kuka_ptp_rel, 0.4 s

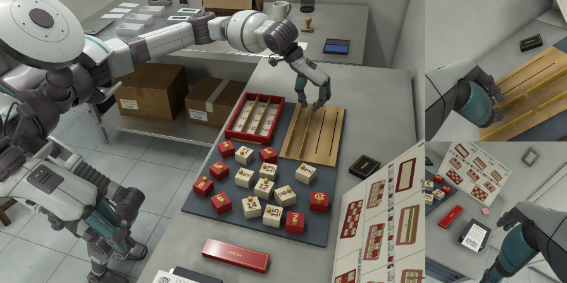R joints 140 81 -63 119 -91 95 -142, 591 -416 283, -1 0 -100, 100 0 -1, 119, tips 21 -14 152, 30 130 154, 6 130 155. L joints 123 60 -75 97 69 -72 37, 855 357 74, -1 -1 -100, -100 2 1, 14, tips 21 -41 154, 34 -75 155, 9 -75 155. Torso joints 267. Base. Camera 956 -644 765, -33 69 -65, 93 36 -9

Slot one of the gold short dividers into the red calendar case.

R: PTP_REL {A1 -0.07, A2 -0.06, A3 -0.06, A4 -0.08, A5 -0.06, A6 -0.05, A7 -0.03}
L: PTP_REL {A1 -0.15, A2 -0.66, A3 0.08, A4 -1.32, A5 0.00, A6 0.25, A7 -0.69}
